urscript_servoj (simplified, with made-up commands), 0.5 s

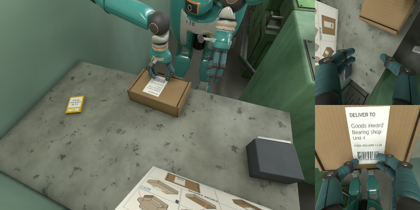R joints 90 51 -78 107 -94 82 -8, 432 -105 887, 0 -1 -100, -10 -99 1, 41, tips 0 -29 145, 12 29 146, -12 29 147. L joints 120 56 -105 128 -112 64 -63, 451 98 967, 47 -3 -88, -86 -22 -46, 59, tips 0 39 145, 12 -37 147, -12 -37 147. Torso joints 466. Base. Camera 909 68 1378, -53 -23 -81, -32 94 -5
right: servoj([1.5731, 0.8830, -1.3616, 1.8722, -1.6408, 1.4350, -0.1437])
right: rq_move(172)
right: set_thumb([0.000, -0.029, 0.145])
right: set_index([0.012, 0.029, 0.146])
right: set_middle([-0.012, 0.029, 0.147])
left: servoj([2.0992, 0.9828, -1.8345, 2.2318, -1.9607, 1.1135, -1.1063])
left: rq_move(135)
left: set_thumb([0.000, 0.039, 0.145])
left: set_index([0.012, -0.037, 0.147])
left: set_middle([-0.012, -0.037, 0.147])
set_torso([0.466])
set_base([0.000, 0.000, 0.0000])

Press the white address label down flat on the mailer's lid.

right: servoj([1.5747, 0.8462, -1.3566, 1.7007, -1.6258, 1.4299, -0.2805])
right: rq_move(167)
right: set_thumb([0.000, -0.032, 0.146])
right: set_index([0.012, 0.029, 0.147])
right: set_middle([-0.012, 0.029, 0.146])
left: servoj([2.1032, 0.9843, -1.8326, 2.2290, -1.9567, 1.1140, -1.1109])
left: rq_move(134)
left: set_index([0.012, -0.038, 0.147])
left: set_middle([-0.012, -0.038, 0.147])
set_base([0.000, 0.000, 0.0003])
